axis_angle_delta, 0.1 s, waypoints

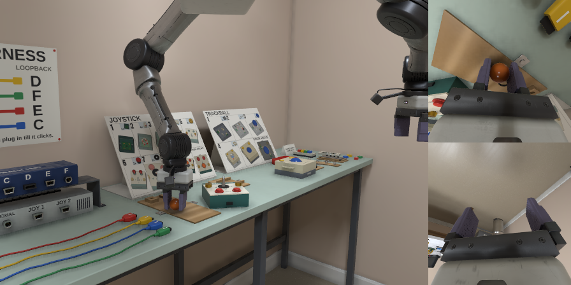R 537 87 247, 0 0 -100, 0 100 0, 94. L -107 165 27, 0 0 -100, -97 26 0, 33. Base. Camera -45 -825 362, 5 99 -15, 100 -5 1

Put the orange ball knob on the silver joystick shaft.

right position: 0.0 0.0 0.0
left position: 0.9 0.9 1.5; rotation: 0.60 0.32 -0.73 0.8; gripper: 2.7
base: 0.0 0.0 0.0
